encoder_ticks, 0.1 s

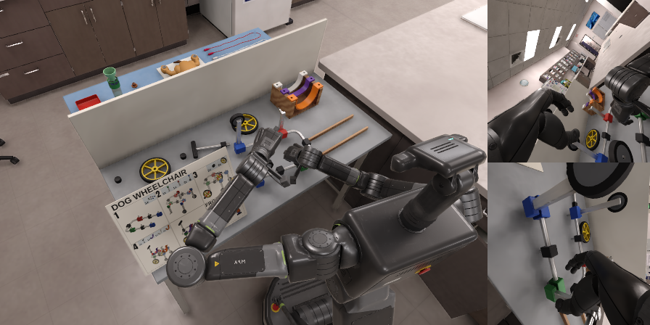R joints 41 -1 -53 94 -4 -101 9, 476 6 112, 14 -51 -85, 86 48 -15, 60, tips 15 9 124, 24 84 126, 6 84 126, -10 40 66, -21 40 59. L joints 68 79 -56 135 68 -33 13, 422 182 365, 56 -25 -79, -48 68 -56, 34, tips 16 -22 124, 24 -71 125, 6 -72 126, -10 -41 66, -22 -39 60. Torso joints 390. Base. Camera -179 521 1179, 55 -22 -81, -33 -94 3
2509,2035,1440,3116,2002,899,2148,60,15,9,124,24,84,126,6,84,126,-10,40,66,-21,40,59,2822,2946,1415,3583,2818,1670,2201,34,16,-22,124,24,-71,125,6,-72,126,-10,-41,66,-22,-39,60,390,0,0,2048

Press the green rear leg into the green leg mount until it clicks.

2555,2032,1374,3057,1986,868,2274,60,15,10,124,23,84,126,6,84,126,-10,40,66,-21,40,59,2861,2946,1427,3549,2968,1621,2149,34,15,-22,124,24,-71,125,7,-72,125,-10,-41,65,-21,-39,60,390,0,0,2048
